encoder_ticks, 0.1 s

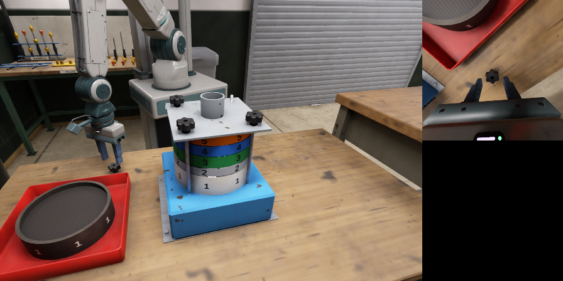R joints 54 40 -2 128 7 12 -8, 272 -317 53, 0 0 -100, -82 -58 0, 47. Torso joints 546. Base. Camera 943 -386 461, -72 48 -50, 55 83 1
2666,2508,2023,3505,2128,2182,1955,47,546,0,0,2048

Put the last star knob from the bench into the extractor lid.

2668,2522,2025,3502,2128,2172,1954,47,546,0,0,2048
